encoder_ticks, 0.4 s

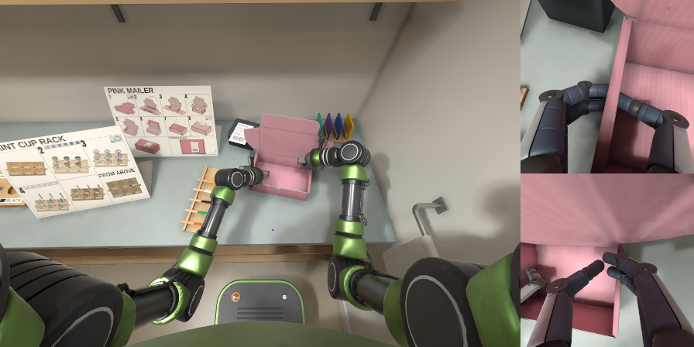R joints 9 7 106 49 -90 89, 587 -193 90, 42 9 -90, -8 -99 -14, 0, tips 0 -13 144, 12 2 146, -12 6 145. L joints -18 2 96 34 -57 78, 605 29 19, 67 0 -74, -8 -100 -6, 4, tips 0 16 128, 12 -5 129, -12 -6 129. Torso joints 629. Base. Head 0 58. Camera 101 -1 800, 53 0 -85, 0 -100 0
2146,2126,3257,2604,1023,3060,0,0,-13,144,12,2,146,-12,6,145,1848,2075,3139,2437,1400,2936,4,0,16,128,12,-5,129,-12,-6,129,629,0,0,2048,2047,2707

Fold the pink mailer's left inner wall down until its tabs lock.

2145,2124,3259,2604,1024,3061,0,0,-8,143,12,-2,144,-12,3,144,1853,2072,3133,2452,1406,2918,0,0,9,125,12,0,127,-12,-1,126,628,0,0,2048,2048,2707
